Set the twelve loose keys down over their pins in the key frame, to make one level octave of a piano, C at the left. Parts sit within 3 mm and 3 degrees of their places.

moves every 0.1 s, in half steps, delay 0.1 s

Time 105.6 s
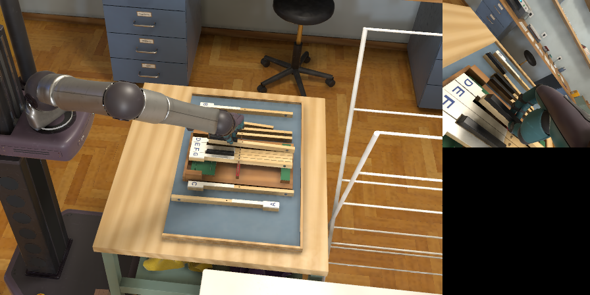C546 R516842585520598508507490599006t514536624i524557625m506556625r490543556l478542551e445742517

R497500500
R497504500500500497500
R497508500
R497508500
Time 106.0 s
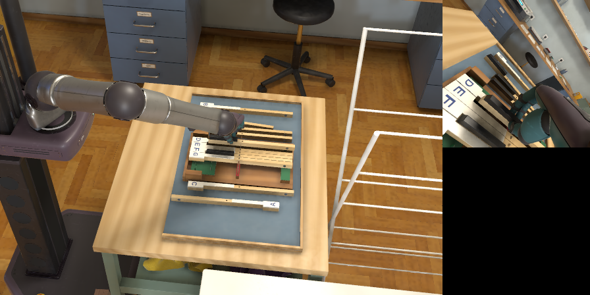C546 R516842585520598508507490599006t514536624i523557625m506556625r490543556l478542551e445743517

R497508500500500497500
R499510499
R499510499
R499508499499500499500
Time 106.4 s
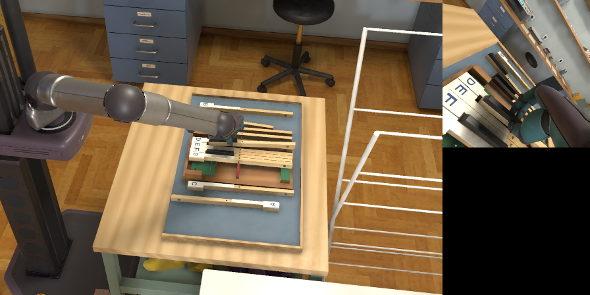C546 R516844585521597508507490599006t514536624i523557625m506556624r490543556l478542551e445744516

hold
hold
hold
R500504500499508501500
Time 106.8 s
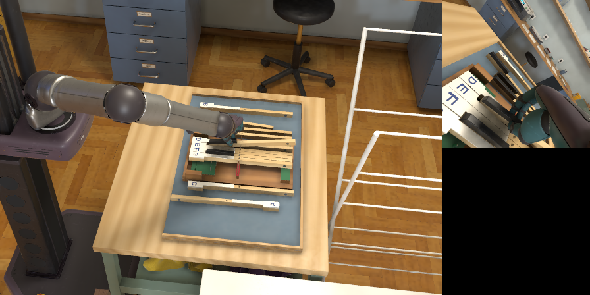C546 R515844585522597508506490599006t514535624i523557625m506556624r490543556l478542551e445744516

R500506503497512503500
R500508503498512504500
R500510503t502523491i498491497m499488495
R501512501
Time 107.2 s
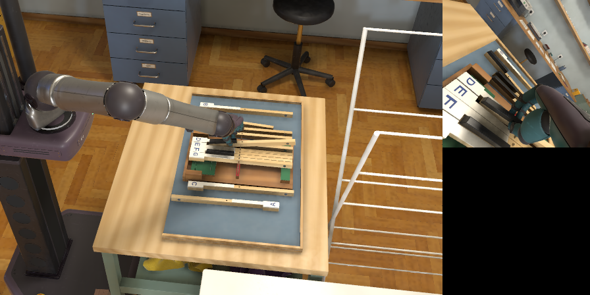C546 R515845585521598506512491599006t514535624i523556625m506556624r490543556l478542551e445742517

R501514501500500503500
R501516499498500504500
R501518499
R501518499500500503500
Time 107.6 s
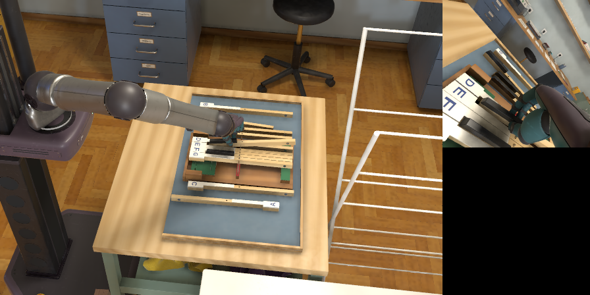C546 R515845586520598506512492599006t513536624i523557625m505556624r490543556l478542551e446742518

R501518499t504524490i499489496m501488495
hold
hold
hold
